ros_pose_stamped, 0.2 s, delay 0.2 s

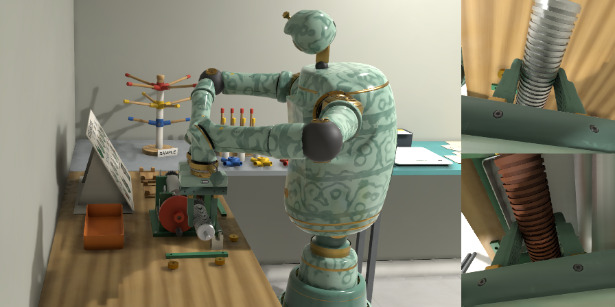R 426 -65 76, 1 0 -100, 100 10 1, 41. L 429 371 170, 0 -1 -100, 100 10 0, 41. Base. Camera 503 1817 708, -9 -97 -25, -100 8 5
right_pose: {position: {x: 0.4263, y: -0.0647, z: 0.0761}, orientation: {x: 0.671, y: 0.741, z: 0.003, w: 0.002}}
right_gripper: {position: 0.0412}
left_pose: {position: {x: 0.4285, y: 0.3712, z: 0.1701}, orientation: {x: 0.672, y: 0.740, z: 0.000, w: 0.003}}
left_gripper: {position: 0.0415}
base: {forward: 0.0000, left: 0.0000, turn_left: 0.000}

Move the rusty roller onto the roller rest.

right_pose: {position: {x: 0.4257, y: -0.0646, z: 0.1173}, orientation: {x: 0.671, y: 0.741, z: 0.003, w: 0.001}}
right_gripper: {position: 0.0283}
left_pose: {position: {x: 0.4283, y: 0.3709, z: 0.1726}, orientation: {x: 0.672, y: 0.740, z: 0.000, w: 0.004}}
left_gripper: {position: 0.0275}
